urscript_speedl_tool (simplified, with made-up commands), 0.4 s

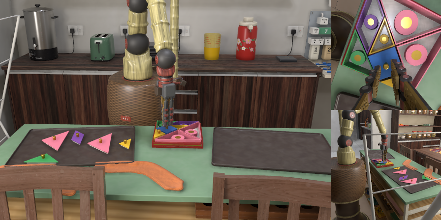R 1 593 1413, 0 100 1, 42 1 -91, 22. Base. Camera 675, 0 36 93, 100 0 0

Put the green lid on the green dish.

speedl(in_tool([-0.217, 0.000, -0.058, 0.00, 0.00, 0.00]), a=5)
rq_move(197)
set_base([0.000, 0.000, 0.000])
